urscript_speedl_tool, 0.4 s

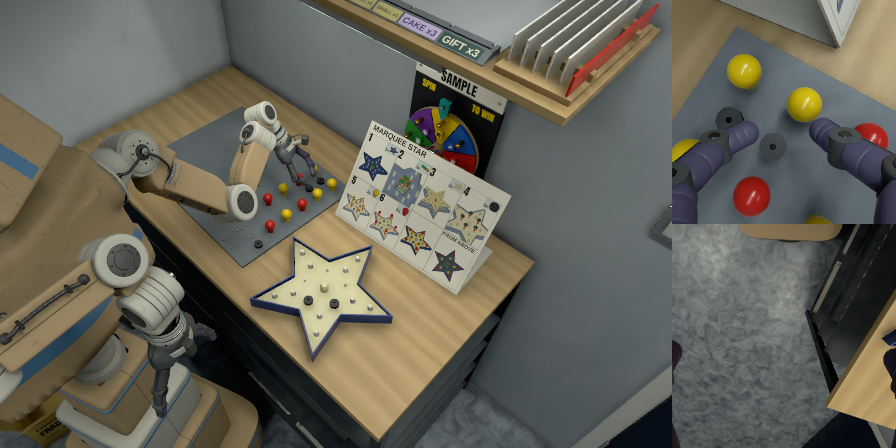R -244 839 364, 0 100 0, 41 0 91, 126, tips 0 -74 146, 0 74 147. L -66 1080 1067, 54 83 -14, -25 -1 -97, 32, tips 0 25 146, 0 -24 147. Base. Camera 1158, 1 77 64, 100 -1 0

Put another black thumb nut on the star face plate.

speedl(in_tool([-0.001, -0.001, 0.000, 0.00, 0.00, 0.00]), a=5) # right
rq_move(0) # right
set_thumb([0.000, 0.000, 0.000]) # right
set_index([0.000, 0.000, 0.000]) # right
speedl(in_tool([-0.027, -0.020, 0.010, -0.01, -0.01, 0.01]), a=5) # left
rq_move(190) # left
set_thumb([0.000, 0.000, 0.000]) # left
set_index([0.000, 0.000, 0.000]) # left
set_base([0.000, 0.000, 0.000])
